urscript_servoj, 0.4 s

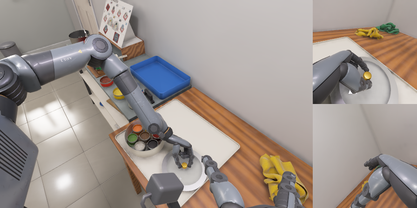R joints 28 66 -4 127 -128 61 -73, 563 -125 1261, 49 76 -43, 84 -55 -1, 96, tips 17 -13 122, 29 106 123, 6 107 125, -18 107 121. L joints 74 55 -113 94 138 10 16, 571 110 831, -9 -69 -72, -99 2 11, 11, tips 17 -27 124, 25 -66 125, 6 -44 75, -13 -40 67. Torso joints 725. Base. Camera 411 -214 1543, 13 70 -70, 97 -23 -5
servoj([0.4953, 1.1530, -0.0621, 2.2085, -2.2347, 1.0704, -1.2692]) # right
rq_move(0) # right
set_thumb([0.017, -0.013, 0.122]) # right
set_index([0.029, 0.106, 0.123]) # right
set_middle([0.006, 0.107, 0.125]) # right
set_ring([-0.018, 0.107, 0.121]) # right
servoj([1.2938, 0.9555, -1.9755, 1.6473, 2.4071, 0.1757, 0.2762]) # left
rq_move(225) # left
set_thumb([0.017, -0.027, 0.124]) # left
set_index([0.025, -0.066, 0.125]) # left
set_middle([0.006, -0.044, 0.075]) # left
set_ring([-0.013, -0.040, 0.067]) # left
set_torso([0.725])
set_base([0.000, 0.000, 0.0000])

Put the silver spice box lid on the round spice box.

servoj([0.4944, 1.1534, -0.0609, 2.2095, -2.2344, 1.0705, -1.2689]) # right
servoj([1.3097, 0.9610, -1.9852, 1.6585, 2.4176, 0.1775, 0.2749]) # left
rq_move(255) # left
set_thumb([0.018, -0.040, 0.120]) # left
set_index([0.024, -0.053, 0.121]) # left
set_middle([0.006, -0.043, 0.073]) # left
set_ring([-0.013, -0.040, 0.066]) # left
set_base([0.000, 0.000, 0.0002])
